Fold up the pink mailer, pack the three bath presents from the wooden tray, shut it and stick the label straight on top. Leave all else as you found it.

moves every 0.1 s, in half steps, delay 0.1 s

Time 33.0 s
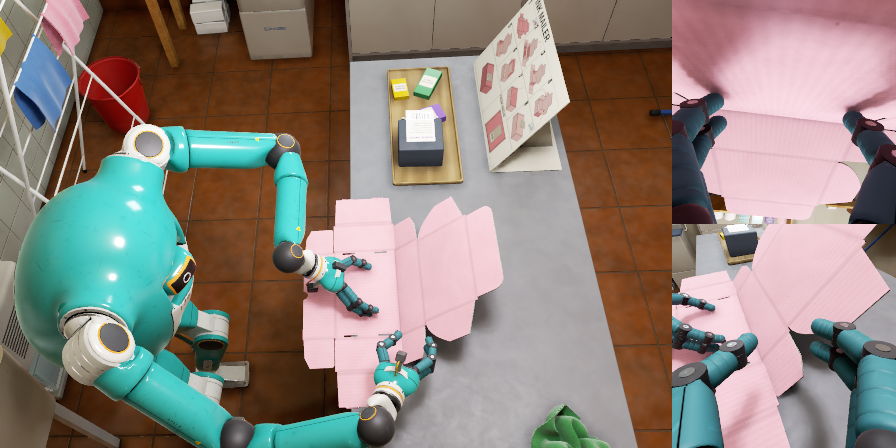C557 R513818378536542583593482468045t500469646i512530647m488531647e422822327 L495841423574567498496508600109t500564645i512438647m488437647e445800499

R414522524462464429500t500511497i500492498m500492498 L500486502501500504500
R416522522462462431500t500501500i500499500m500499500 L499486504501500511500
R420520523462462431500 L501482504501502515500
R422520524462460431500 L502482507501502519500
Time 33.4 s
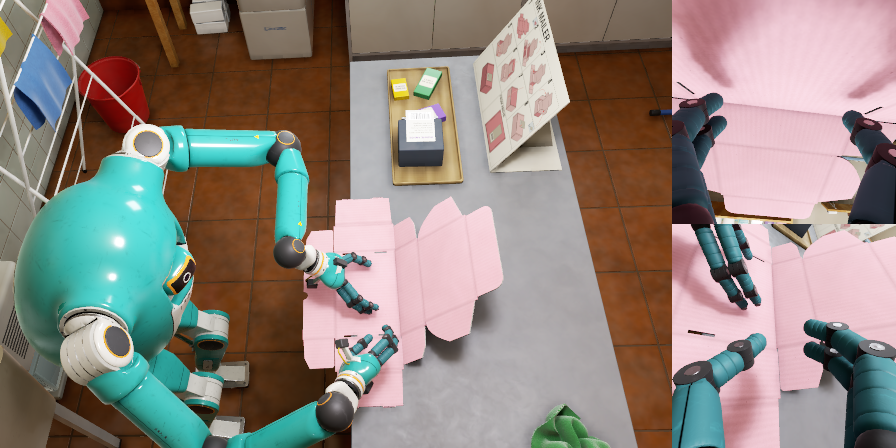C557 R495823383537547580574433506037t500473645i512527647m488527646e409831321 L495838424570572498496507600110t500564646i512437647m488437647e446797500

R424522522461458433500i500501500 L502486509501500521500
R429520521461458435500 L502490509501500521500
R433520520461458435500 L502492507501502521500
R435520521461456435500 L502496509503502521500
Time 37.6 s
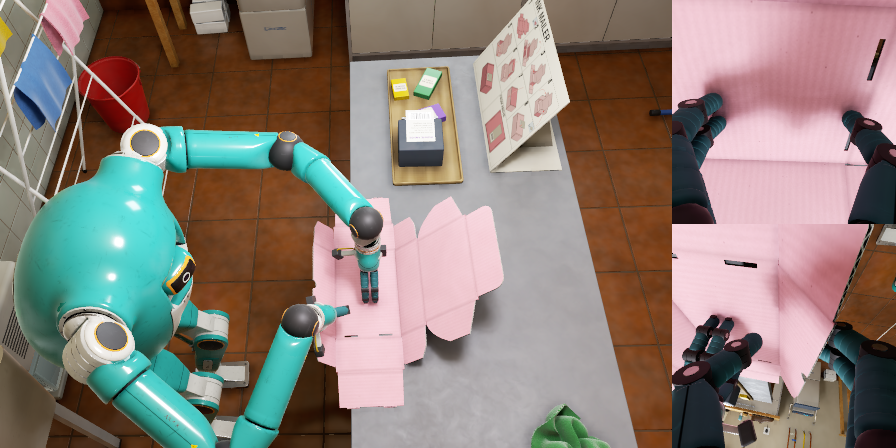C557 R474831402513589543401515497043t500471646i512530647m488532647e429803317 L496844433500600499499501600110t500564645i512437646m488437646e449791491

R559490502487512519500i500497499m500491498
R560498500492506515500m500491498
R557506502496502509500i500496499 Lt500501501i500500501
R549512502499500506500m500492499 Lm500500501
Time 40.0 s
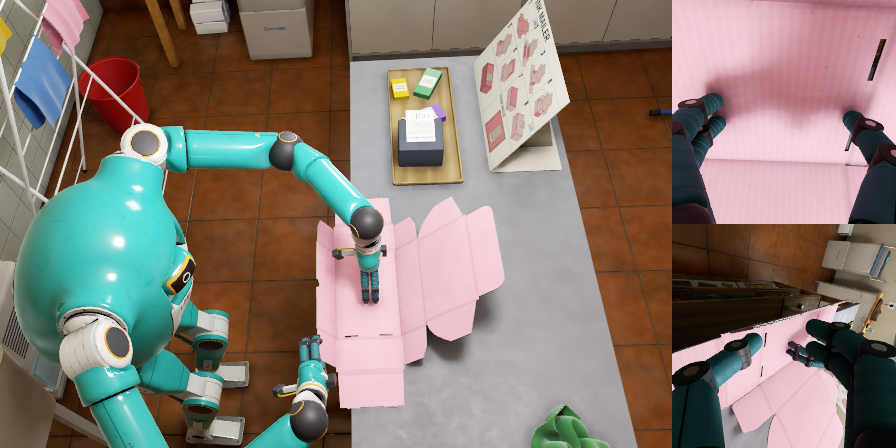C557 R466826373500560580493420560039t500471646i512528646m488528647e400809296 L496843433500600499499501600110t500564646i512437646m488437646e449791491

R498512500
R502502500500500502500 Lt500501500
Lt500500499
Rt500496500i500504500m500504500
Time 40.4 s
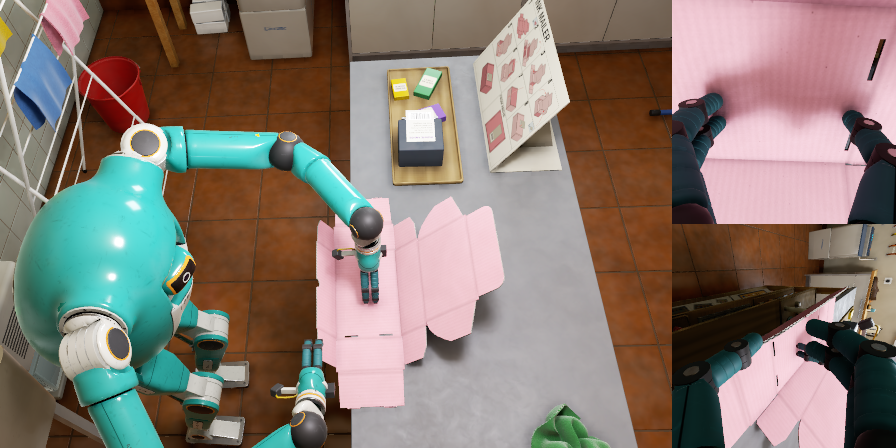C557 R465827373500558582500418558039t500471646i512528646m488528647e399810296 L496843433500600499499501600110t500564646i512437647m488437647e449791491

Rt500488500i500513500m500512500
Rt500480500i500520500m500520500 Lm500501500
Rt500484500
hold
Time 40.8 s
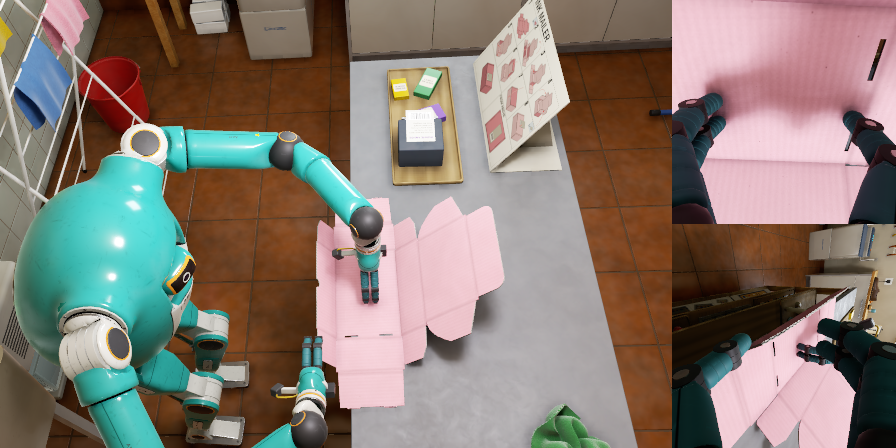C557 R465827373500558582500418558073t500454646i512544647m488544647e399810296 L496844433500600498499502600110t500564645i512437646m488437646e449791491

hold
R501502504 Lt500500501
R500508527500498500500
R500514549
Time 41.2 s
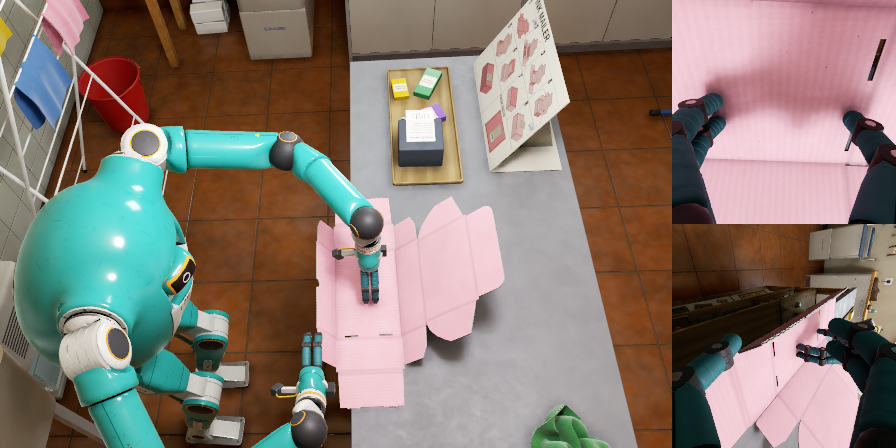C557 R465828376499558582500418558079t500451646i512548646m488548647e400810296 L496844433500600499499501600110t500564646i512437646m488437646e449791491

R509510554500498500500
R522500543
R539492524
R551488511 Li500500501m500502501
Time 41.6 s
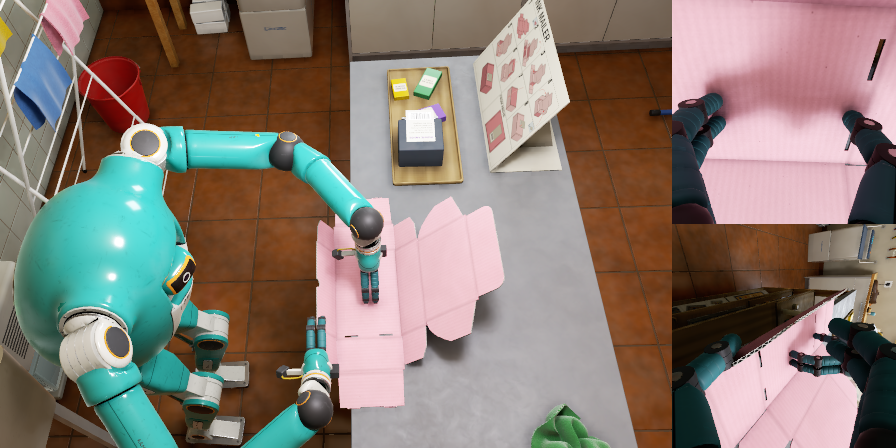C557 R470828385499558582499418558079t500451646i512548646m488548647e407812302 L496843433500600499499501600110t500564646i512437646m488437646e449791491

R554484513
R547484526
R537486540
R527490550
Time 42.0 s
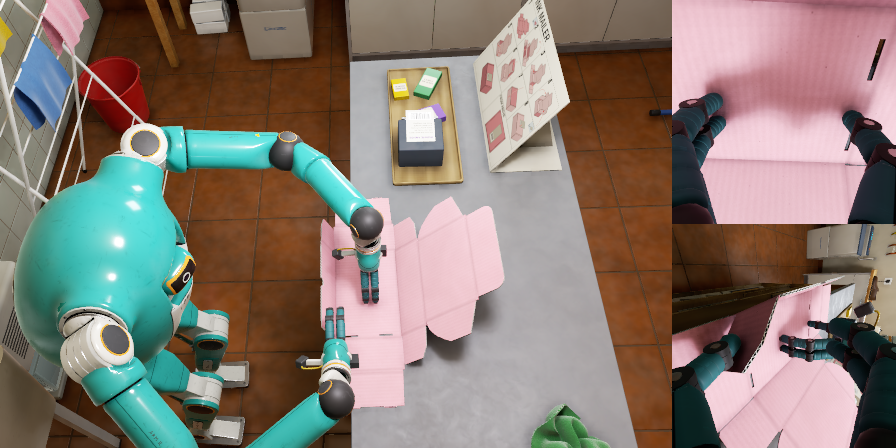C557 R479825390499558582499418558080t500450646i512548646m488548647e417811309 L496843433500600499499501600110t500564646i512437647m488437647e449791491

R515500555
R504512557 Lt500500499
R492518556
R485518552
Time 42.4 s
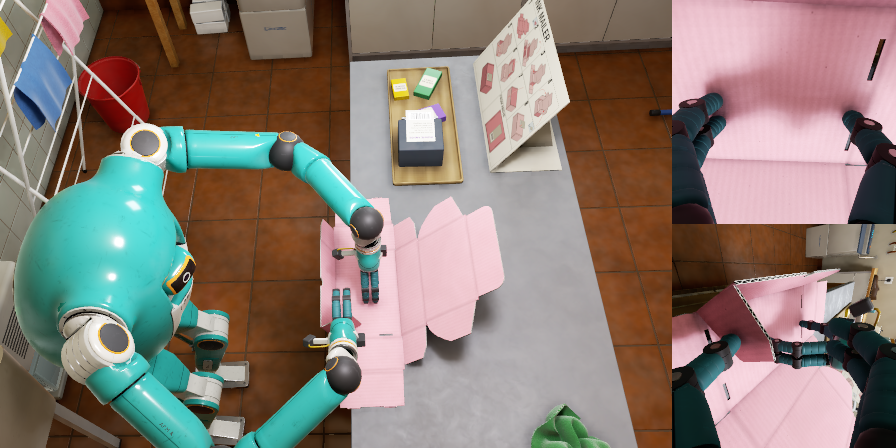C557 R481826401499558582499418558080t500450646i512548646m488548647e421813315 L496844433500600498499502600110t500564645i512437647m488437647e449791491

R485514535
R492510517t500501500 Lt500499500i500499500
R508504483
R528500453 Lm500503500
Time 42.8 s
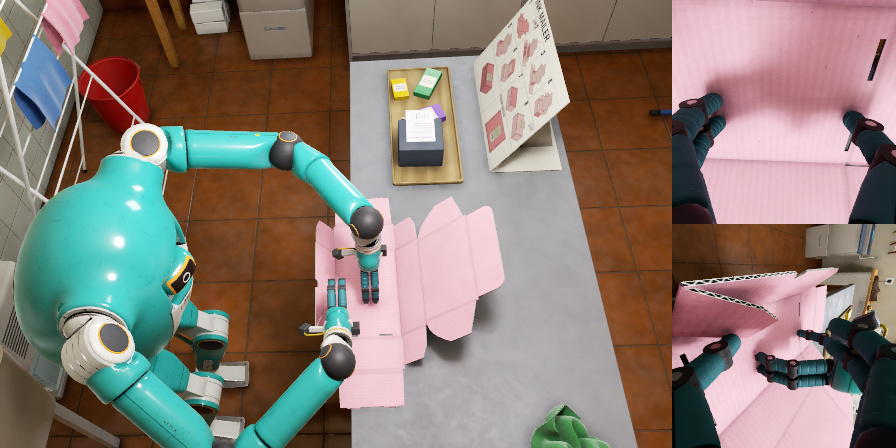C557 R479828405499558582499418558079t500451646i512548646m488548647e421814316 L496844433500600498499502600110t500564645i512437647m488436647e449791491

R544498429 Lt500499501
R551496418e506472485
R558498415
R563502421 Li500500499
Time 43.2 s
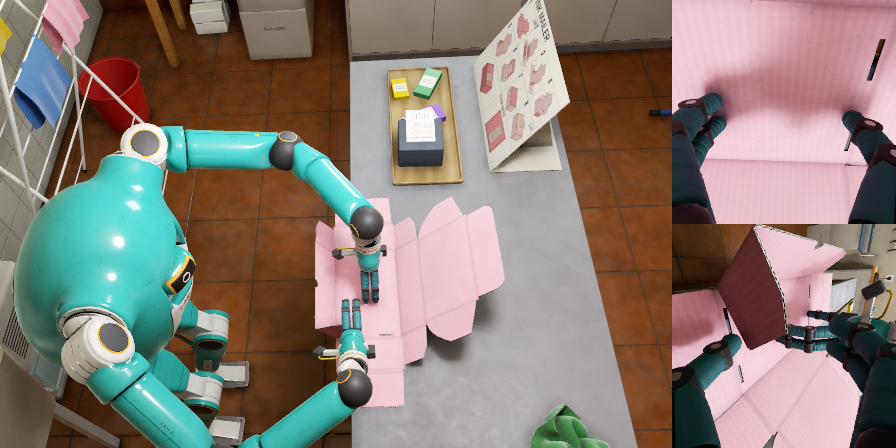C557 R489827388499557582499418557079t500451646i512548646m488548647e422809314 L496843433500600499499501600110t500564645i512437647m488437646e449791491

R570510427 Li500500499
R576510434500506500500 Li500501500m500502501
R580510458498518500500 Li500500501
R587510482498530500500
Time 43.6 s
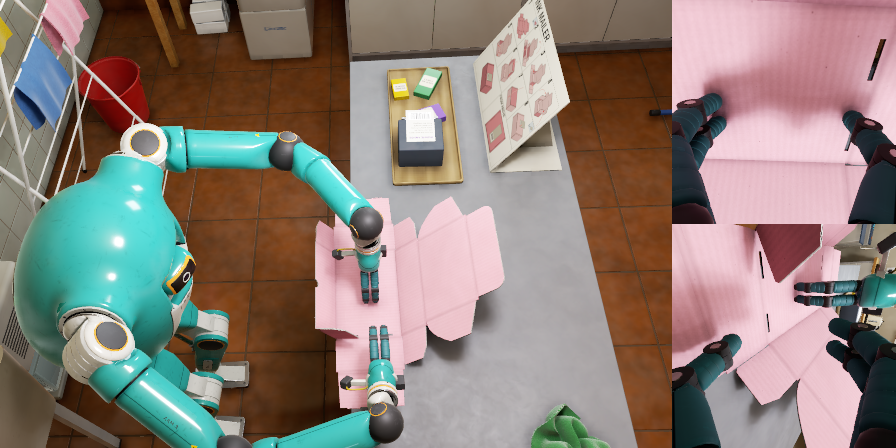C557 R504829374503557582503418557079t500451646i512548646m488548647e429804318 L496844433500600499499501600110t500564646i512437646m488437646e449791491

R591510500498536500500
R589512506498538500500
R578512519498534500500
R560510531500524500500
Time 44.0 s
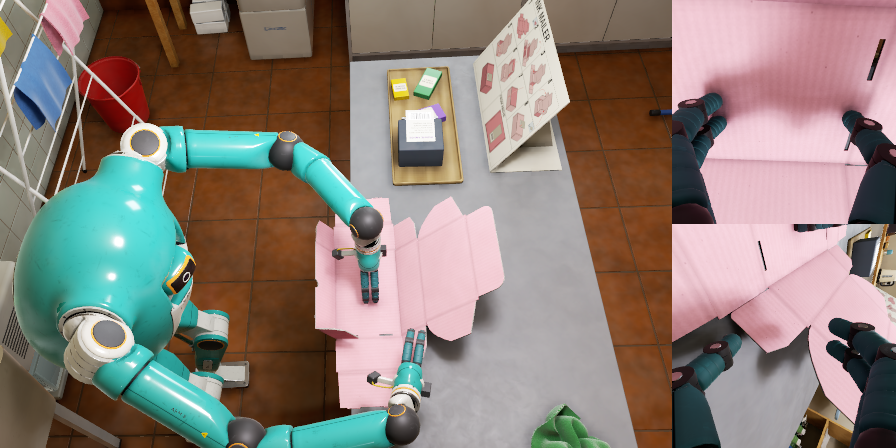C557 R522831375523558578517418555079t500451646i512548646m488548647e435802326 L496843433500600499499501600110t500564646i512437646m488437646e449791491

R526502544500506500500
R495496546500490500500 Lm500501501
R471486534498476500500
R458478520500468500500
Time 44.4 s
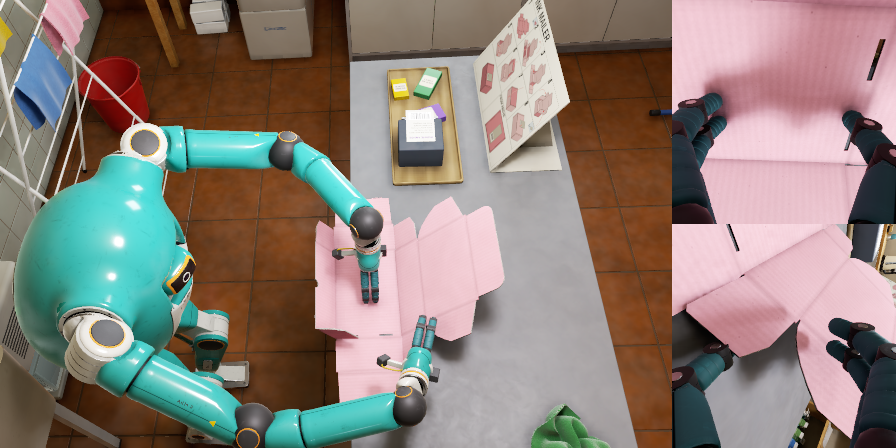C557 R523830384519558579514418556080t500451645i512548646m488548647e438801331 L496843433500600499499501600110t500564646i512437647m488437647e449791491

R453472513500466500500 Li500501500
R454474518500468500500e506482500
R462478530500476500500
R469484542500484500500
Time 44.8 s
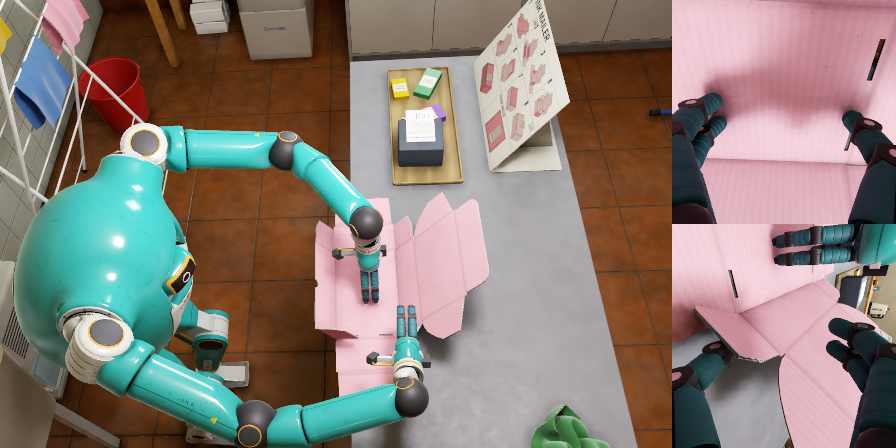C557 R513824388502558582501418558081t500450645i512548646m488548647e439798331 L496843433500600499499501600110t500564646i512437646m488437647e449791491

R475494551t500501500
R482504555
R492514556 Li500501501
R501518556
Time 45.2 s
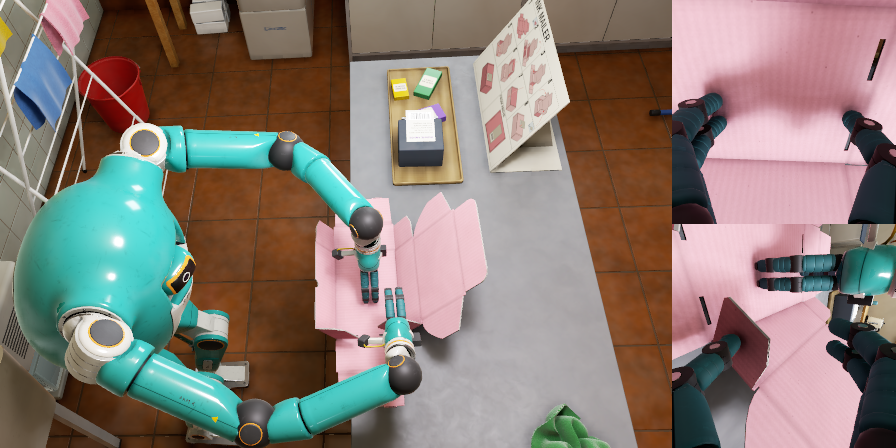C557 R509824399499558581499419558080t500450645i512548646m488548647e439801333 L496843433501600499499501600110t500564646i512437647m488437647e449791491

R508520549t500501500
R514518534 Lm500500501
R506512508
R492504482 Lt500500499i500501500
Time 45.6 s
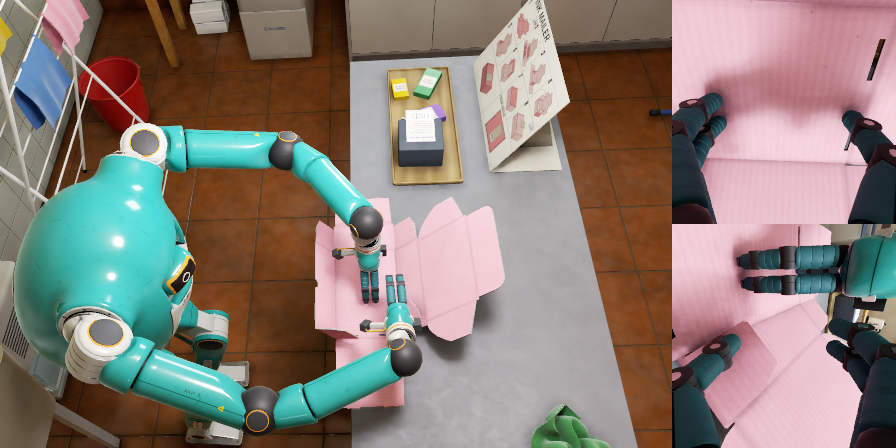C557 R511827407499558582499418558079t500451645i512548646m488548647e440802339 L496843433500600498499502600110t500564646i512437647m488437647e449791491

R475498451 Lt500501500
R464494429
R458494420e460512422
R454498419e455508423
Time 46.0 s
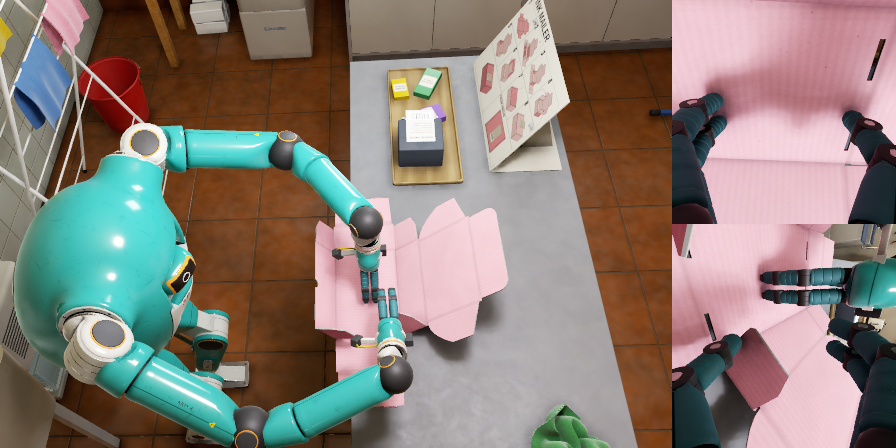C557 R503826393499558581499419558079t500451645i512548646m488548647e433805326 L496843433501600498499502600109t500564646i512437647m488438647e449791491

R451508416 Lm500500499
R448516411 Li500499500
R445516408
R441506407
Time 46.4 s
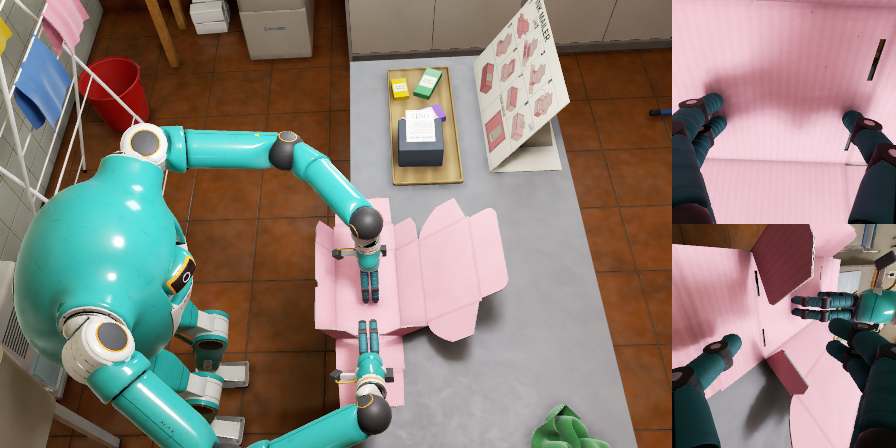C557 R491828375499558581499419558079t500451645i512548646m488548647e421808310 L496843433500600499499501600109t500564646i512437647m488437646e449791491

R442500409
R445504408
R457522409
R470540421
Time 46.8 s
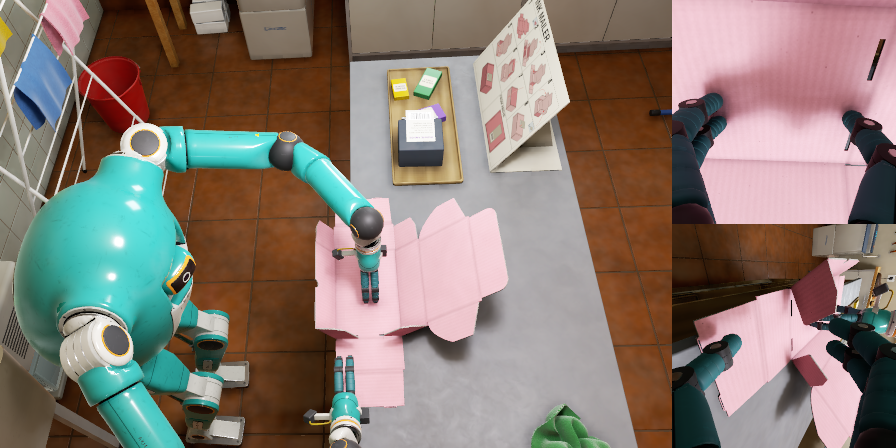C557 R479830355499558581499419558079t500451645i512548646m488548647e407807299 L496843433500600499499501600109t500564646i512437647m488437646e449791491

R485532451501500502500e479498485
R496512483
hold
hold
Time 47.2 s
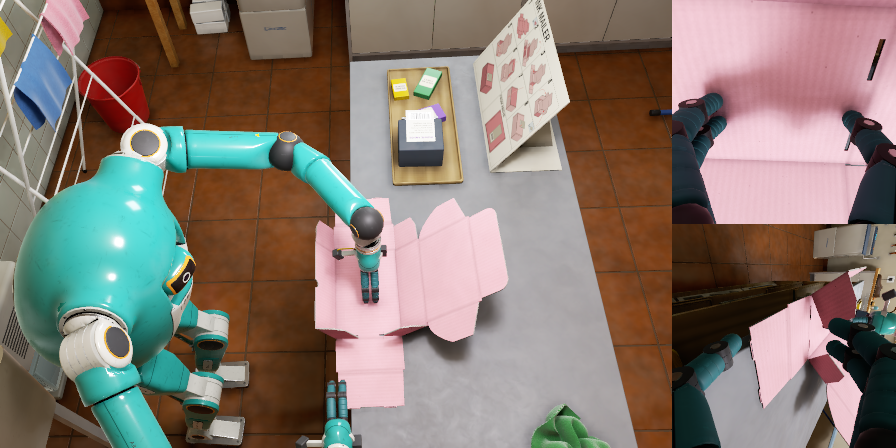C557 R477834349499557582499418557079t500451645i512548646m488548647e404807297 L496843433500600499499501600109t500564646i512437646m488437646e449791491

hold
hold
R502502500 Lt500500499m500499500
R504504501 Lm500499501
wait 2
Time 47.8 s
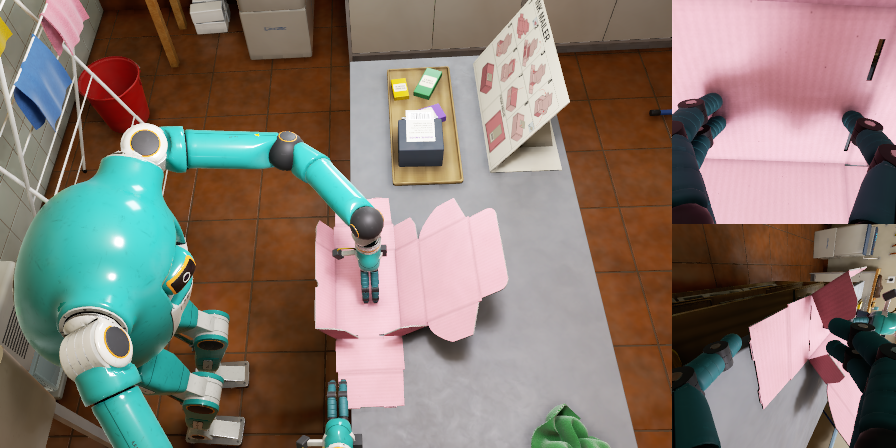C557 R478834349499557582500418557079t500451645i512548646m488548647e404807297 L496844433500600498499502600110t500564645i512437647m488437647e449791491

Lt500501500
hold
R501512504
R499536514
R497540530
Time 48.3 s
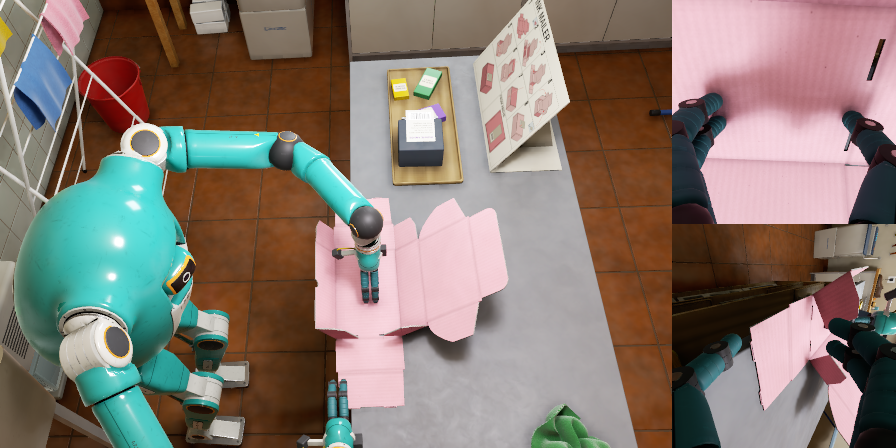C557 R477837351498557582500418557079t500451645i512548646m488548647e404809298 L496844433500600498499502600110t500564645i512437647m488437647e449791491

R499520547 Lt500501501
R500490549496502499500
R502464535492502498500
R501450529488500499500
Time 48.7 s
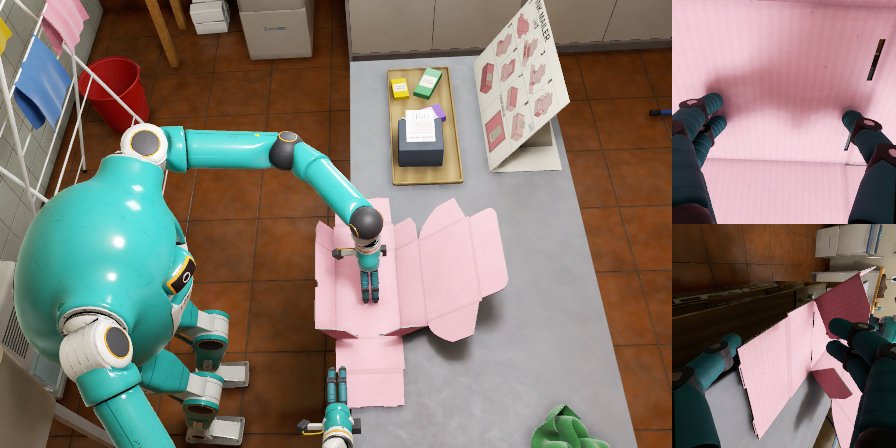C557 R477835360500561580499420561079t500451645i512548646m488548647e405810299 L496843433500600499499501600109t500564646i512437647m488437647e449791491

R500450533482500500500t500499500
R500454541479500501500
R500454543482500500500 Lm500499500
R501456546485498501500t500501500
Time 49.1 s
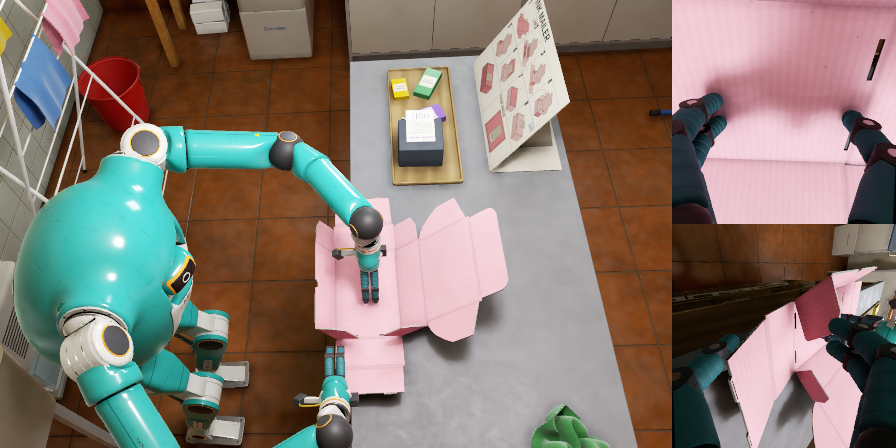C557 R477826367500570571500429570081t500450645i512548646m488548647e410803299 L496843433500600499499501600109t500564646i512437647m488437647e449791491

R501460548491498502500
R500462551494500500500 Lt500502499
R499466553494500500500
R501470556492500500500t500502500
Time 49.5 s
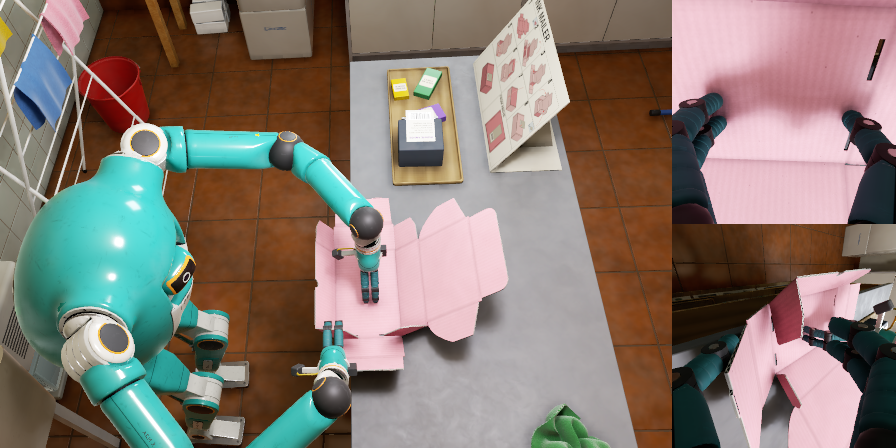C557 R477818378499575566500434575081t500450645i512548646m488548647e418799303 L496843433500600499499501600109t500564646i512437647m488437647e449791491

R501476556490500500500
R500480560488500499500t500503501
R499488562488500499500 Lm500499499
R500496535
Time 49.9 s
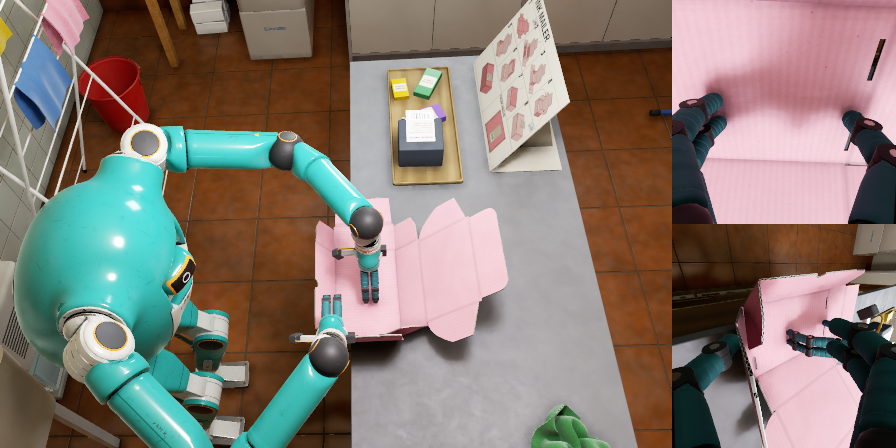C557 R477813390500580560499440580080t500451646i512548646m488548647e426796310 L496843433500600498499502600110t500564645i512437647m488437647e449791491

R502504484504500501500t500502500 Li500499499
R503514439512500501500e461506459
R503522420516500500500 Li500499500m500500501
R487516427515500499500
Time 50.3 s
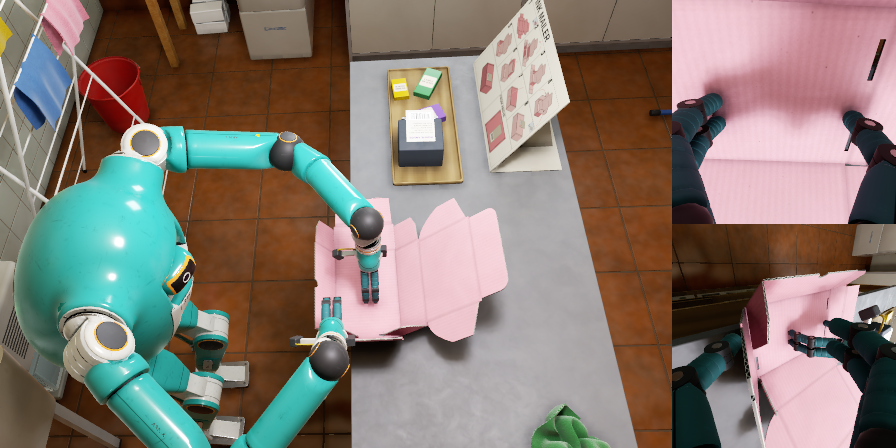C557 R477816381499577564500436577079t500452646i512548646m488548647e420797304 L496844433500600499499501600110t500564645i512437646m488437646e449791491

R457500448
R451490471t500499500
R472492487
Lt500501500
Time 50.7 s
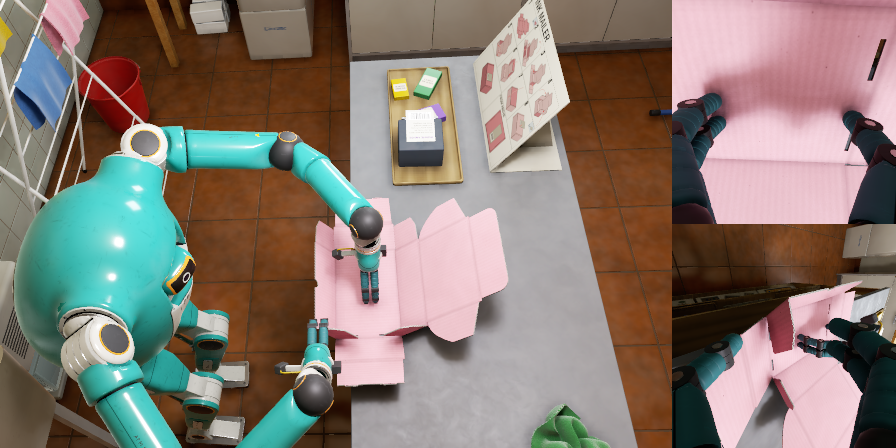C557 R469815374500574567499433574079t500452646i512548646m488548647e411797296 L496844433501600499499501600111t500564645i512436646m488437646e449791491

R502502500
Li500500501
R516494518489500501500t500491500i500509501m500508500 L497504503i500509500m500509500
R538482553471500501500t500483500i500515501m500515500 L494482507501502502500t500499500i500513500m500512500
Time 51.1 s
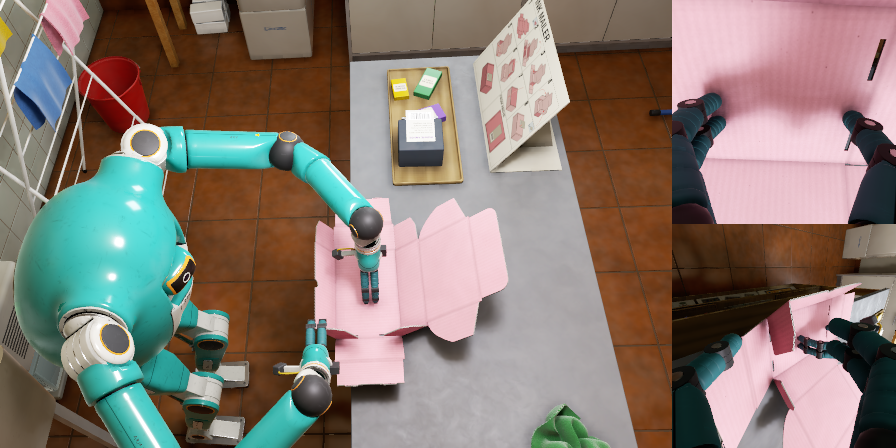C557 R470815375499576565500435576083t500450646i512550647m488550647e413796298 L496843433500600499499501600110t500565645i512437646m488437646e449791491

R554480579457498498500t500486500i500513500 L485462521496502501500t500499500m500513500e497482536
R556492588451498498500t500492499 L470452540484500498500t500495501i500501501m500501501
R554514588451500498500 L455456557477500501500t500486502i500505501m500505501
R552534583453502497500 L451466564473500502500t500473500i500516500m500516500
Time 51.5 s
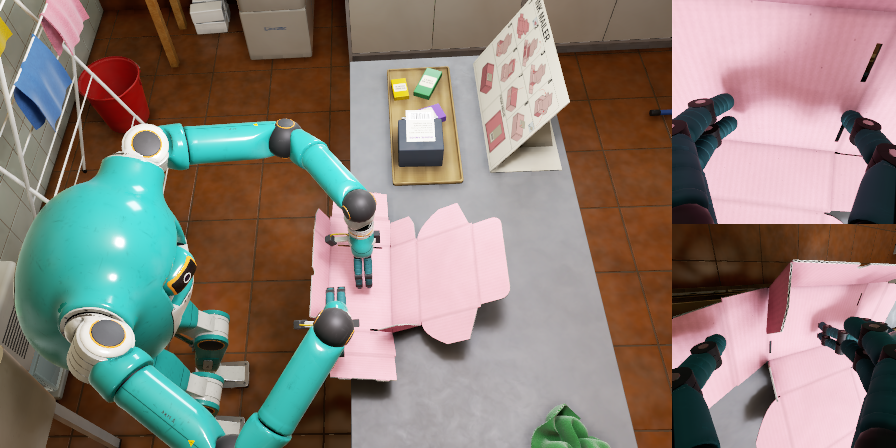C557 R482813392499593536499464593109t500436646i512562647m488563647e437786319 L490835440500599489499511599095t500559646i512447647m488447647e446790506

R546554573459500498500 L451474566471500501500t500473499i500520500m500520500
R539570565464500497500 L452482570467500500500t500503498i500500499m500500499
R533580558467500498500 L451492572465500502500t500510499
R526586552472500497500 L449498572462500503500t500510499
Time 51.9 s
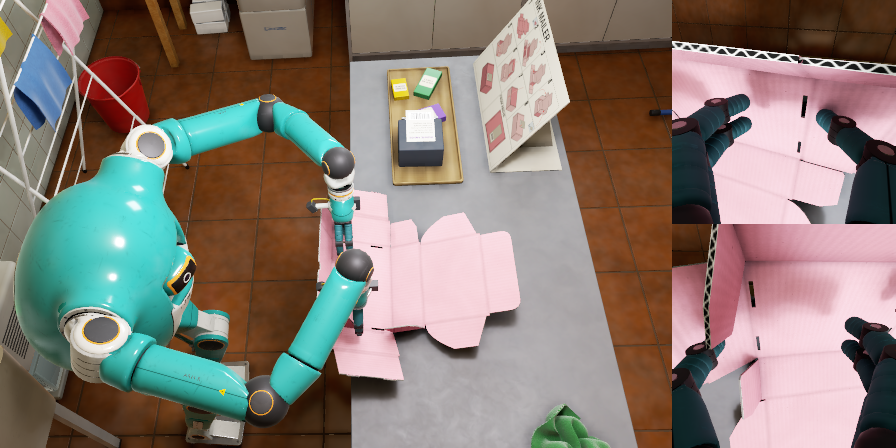C557 R491827405499600508499492600110t500436645i512563647m488563647e447784343 L480830455501594466499534594073t500547646i512456647m488456647e432793529

R519584538482500498500 L448504569456500502500i500496500
R508574518492500498500 L444506568451500500500m500498500
R501558502 L442500552442500500500
R498540500 L443488523434500500500
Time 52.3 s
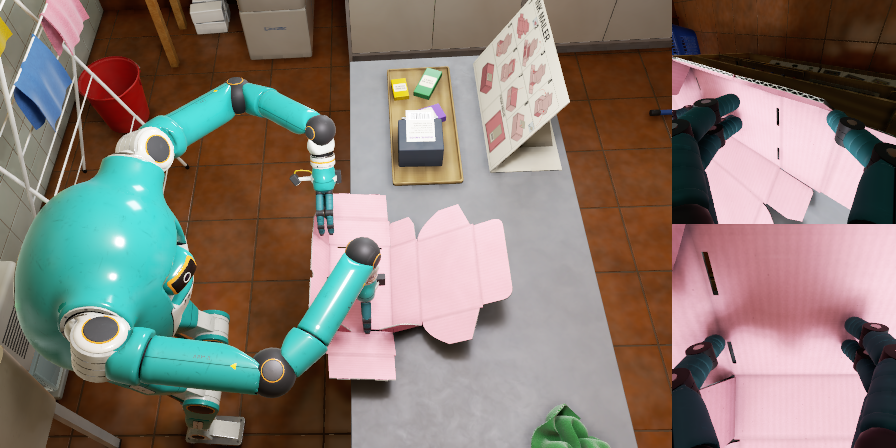C557 R494842410500600499499501600110t500436645i512563647m488563647e448790353 L468830468501576435499565576079t500549645i512452647m488452646e407798548

R498526500 L457486508446500501500
Rt500501501 L481494501473500502500
R499522498t500502501
Rt500503501i500501500 L503502497
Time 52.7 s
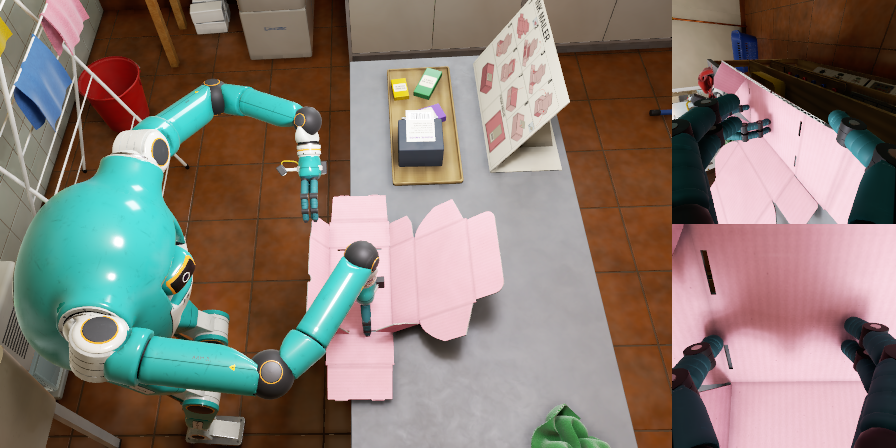C557 R494843410501600500499500600111t500434645i512563647m488563647e447790353 L462827468501558418499582558080t500549645i512452647m488452646e396803551

hold
Rt500503501i500501500
Rt500504501
L502504499
L500512500500504500500
Rt500505502 L500520498498506500500
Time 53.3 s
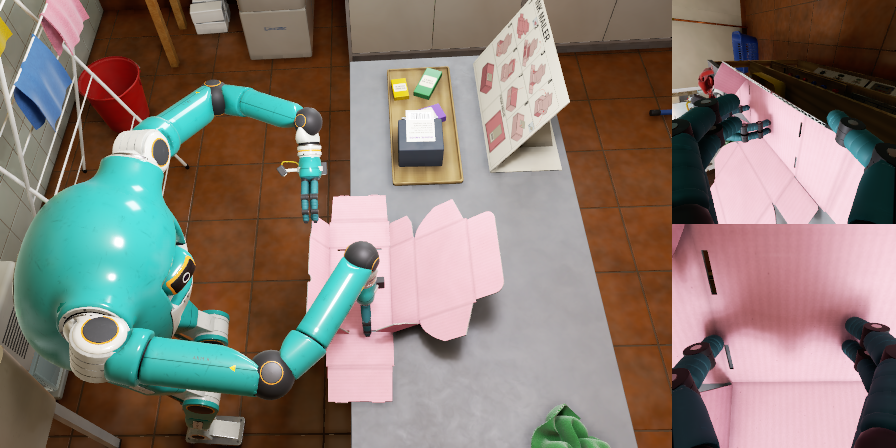C557 R494843410501600500499500600111t500434645i512563646m488563647e447790353 L462827468501558418499582558080t500549645i512452647m488452646e397804551

L506514477
L514502458500502500500
L532490469
Rt500505501 L548482491
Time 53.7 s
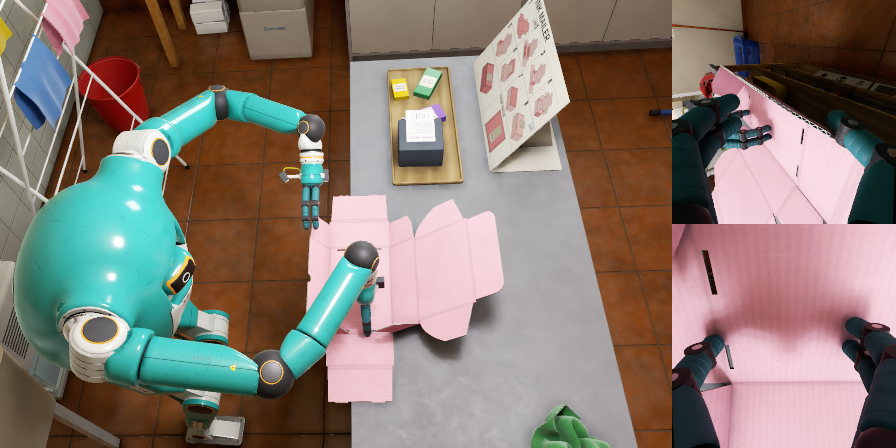C557 R494843410501600499499501600111t500435646i512563646m488563647e447790353 L463829463498557418501582557080t500549645i512452647m488452646e402807547

Rt500506501 L553478493
L551478484e549488477
Rm500499500 L543480467
L531484456t500499501
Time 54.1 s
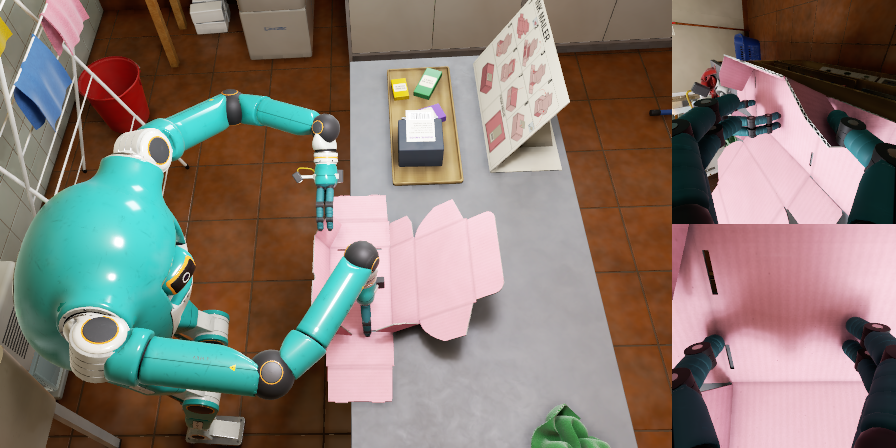C557 R494843410501600499499501600111t500435645i512564646m488564646e447790353 L474825460498557418501582557081t500550645i512452647m488452646e412805542

Ri500500501 L521496450
L512504445
Rt500506502 L503514445t500498500
Rt500507502i500499501 L494518449
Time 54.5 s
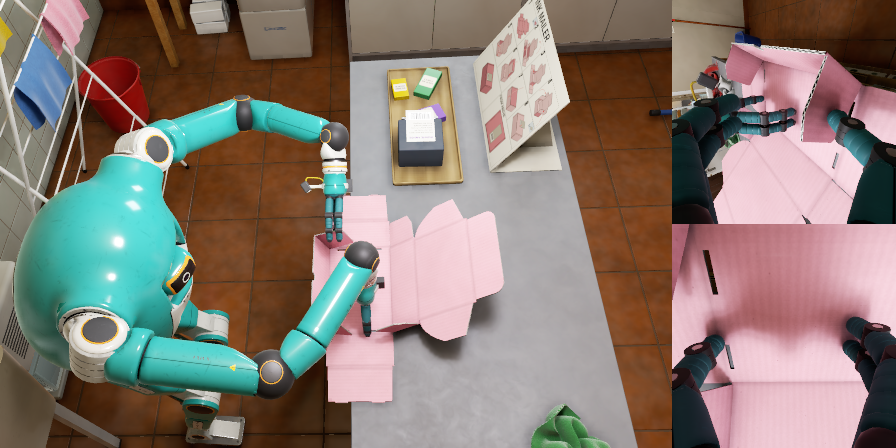C557 R494843410500600499499501600111t500435645i512564647m488563646e447790353 L477824447498557418501582557080t500549646i512452647m488452646e418807536

L488518456500500500500
L487514468
Rt500507501 L498510491
L514504520
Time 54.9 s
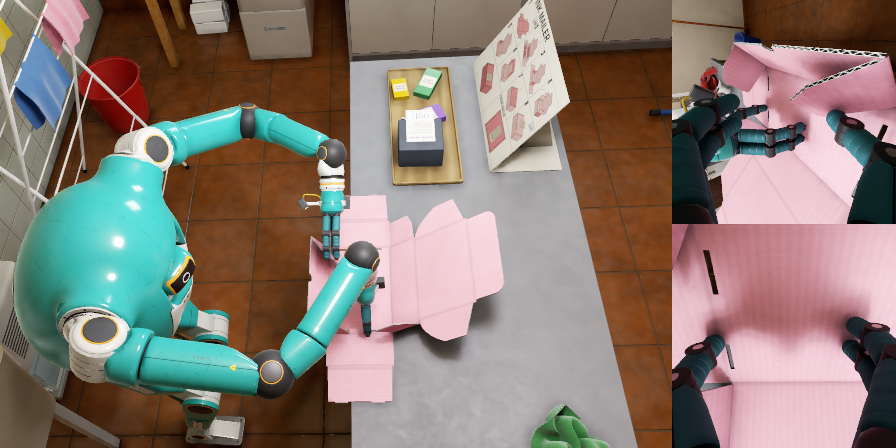C557 R494843410500600499499501600111t500435646i512564647m488563646e447790353 L474827441498557418501582557079t500548646i512452647m488452646e419810534

L533500551
L547496576
Ri500498500 L555498584t500501500
L558498580
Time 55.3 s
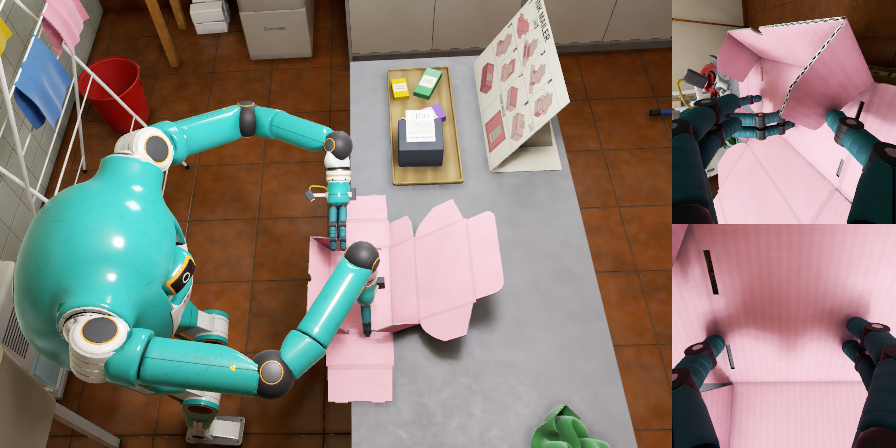C557 R494843410500600499499501600111t500435645i512564647m488563646e447790353 L482827453498557418501582557079t500548646i512452647m488452646e419807535

L561504577
Ri500498501 L569506573
Rt500508502i500497501 L574510560500494500500e537476476
Rm500499501 L578510542500486500500
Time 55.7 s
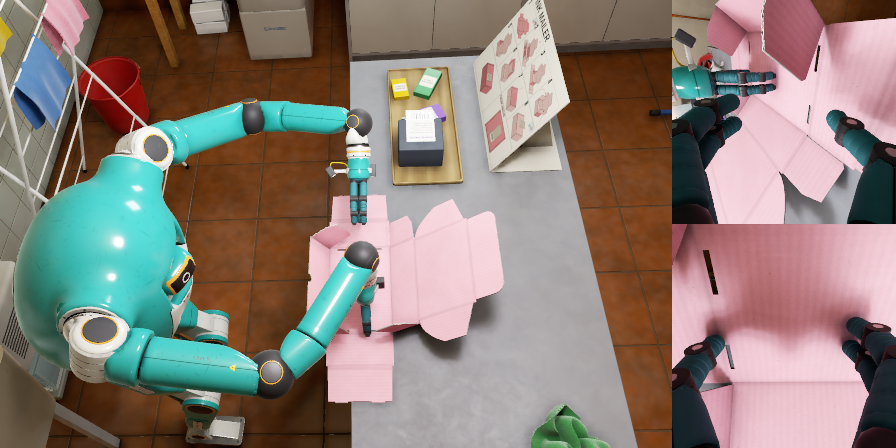C557 R494843410501600499499501600111t500435645i512564646m488563646e447790353 L495827469498557418501582557079t500549646i512452647m488452646e425803532

L585512523502478500500
L587514505502474500500
L589512497502470500500
L585512490502470499500
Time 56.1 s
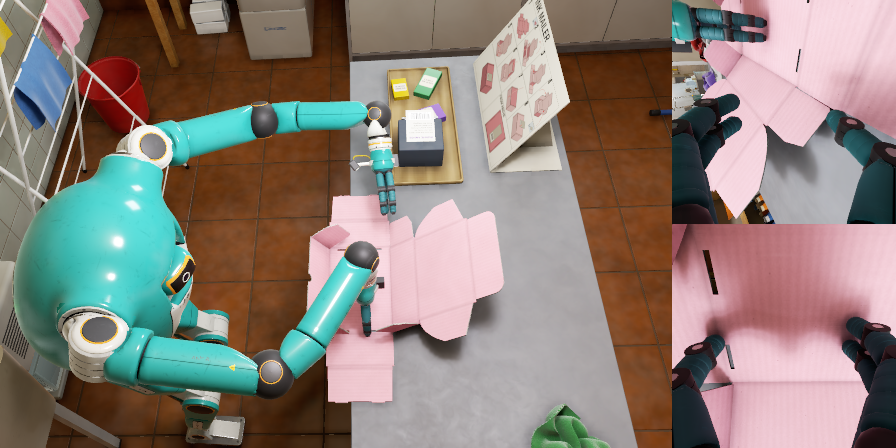C557 R494843410501600499499501600111t500435645i512564646m488563646e447790353 L513830473511557418491582556079t500549646i512452647m488452646e434800523

L564510473502480499500
Ri500496501 L540506456
Rt500509502 L509498455500504500500
L484488465500518500500
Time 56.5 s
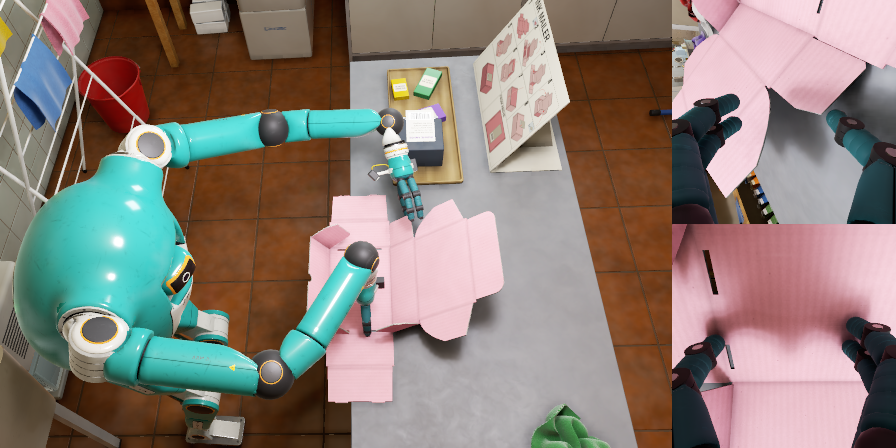C557 R494843410501600499499501600111t500435645i512564646m488563646e447790353 L524831466520557421486582556079t500549646i512452647m488452646e439799515

Rm500499501 L466478477500526500500
L461472484500530500500
Ri500496502 L459472484500528500500
L461474476500522500500e500492510
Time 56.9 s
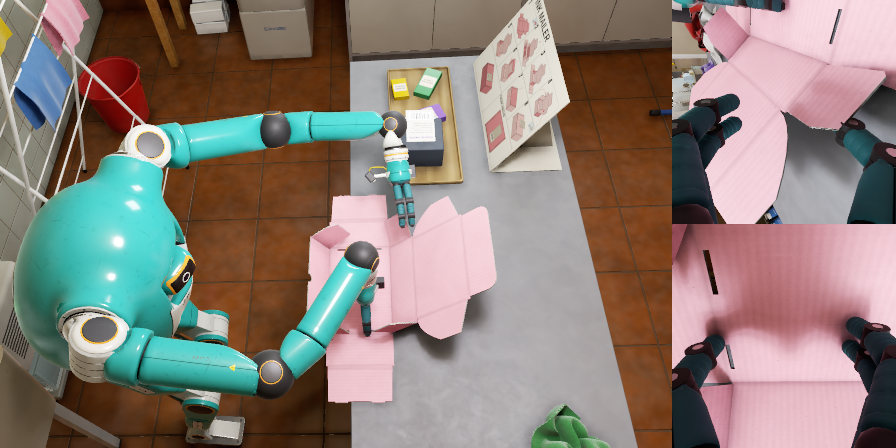C557 R494843410501600499499501600111t500435645i512563647m488563647e447790353 L515825461503558418498582557080t500550646i512452647m488452646e440797515

L465482465500512500500
Rt500509502i500496501 L472490456
L478500449
L484510447t500498500
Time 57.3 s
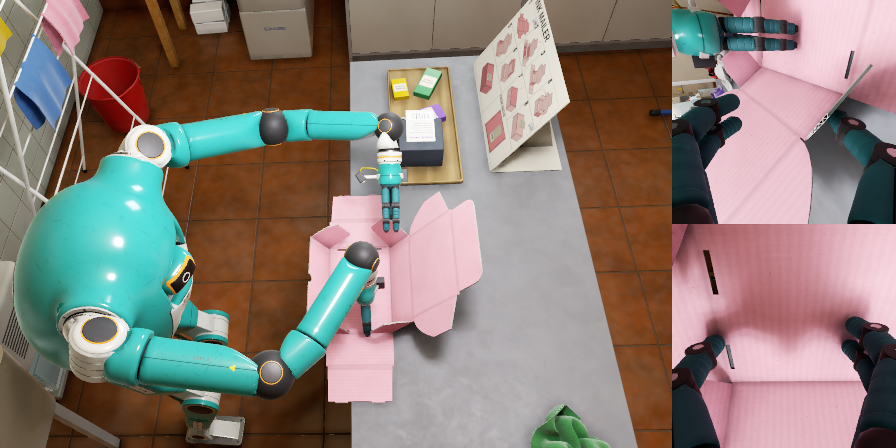C557 R494843410501600500499500600110t500435645i512563647m488563647e447790353 L509822454499558418501582558081t500550646i512452647m488452646e438799517

L495518445
Rt500510502i500496501 L505522448
L511522455
Rm500499500 L511520472
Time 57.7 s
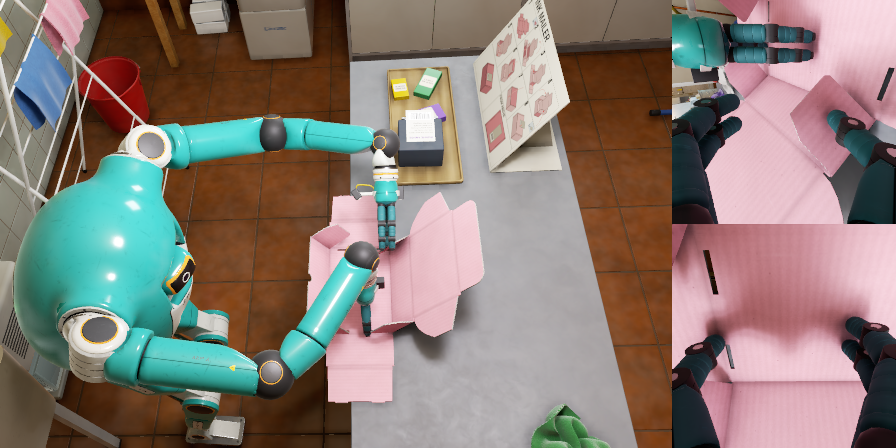C557 R494843410501600500499500600110t500435645i512563647m488563647e447790353 L508825442499558418501582558080t500549645i512452647m488452646e439802512

L502510499
Ri500495500 L488502524
L473498551
L460496568e461504565
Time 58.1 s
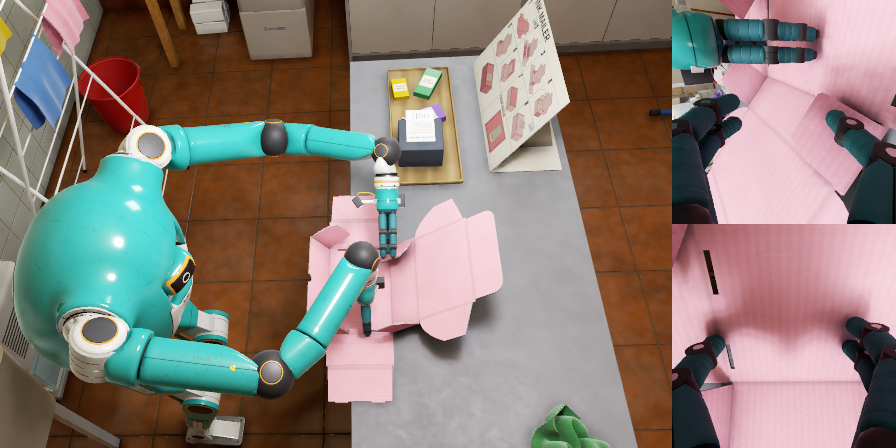C557 R494843410501600499499501600110t500435645i512563646m488563647e447790353 L506827443499558418501582558079t500548646i512452647m488452646e436803516

L455494575t500501500e454500569
Ri500496501 L458494570e456500559
L477498542500502502500e475500533
L495502513
